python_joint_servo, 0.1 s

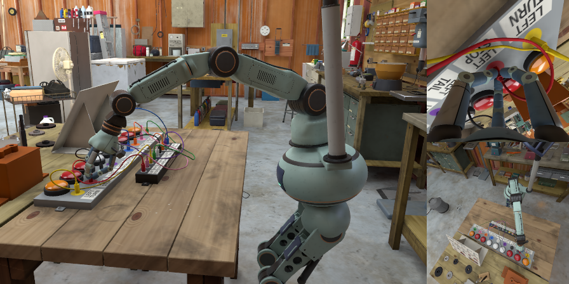R joints -25 55 54 -6 38 5, 680 329 47, 39 17 -91, 83 36 43, 6, tips 0 -8 144, 10 7 145, -10 7 145. Torso joints 266. Base. Camera 200 1369 464, 9 -96 -27, -100 -9 1
arm.servo_j([-0.444, 0.968, 0.941, -0.107, 0.665, 0.088])
arm.gripper.move(0.006)
arm.move_thumb(0.000, -0.008, 0.144)
arm.move_index(0.010, 0.007, 0.145)
arm.move_middle(-0.010, 0.007, 0.145)
torso.move(0.266)
base.move(0.000, 0.000, 0.000)

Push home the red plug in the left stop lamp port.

arm.servo_j([-0.442, 0.970, 0.934, -0.103, 0.679, 0.083])
arm.gripper.move(0.000)
arm.move_thumb(0.000, -0.006, 0.142)
arm.move_index(0.005, 0.004, 0.143)
arm.move_middle(-0.006, 0.004, 0.143)
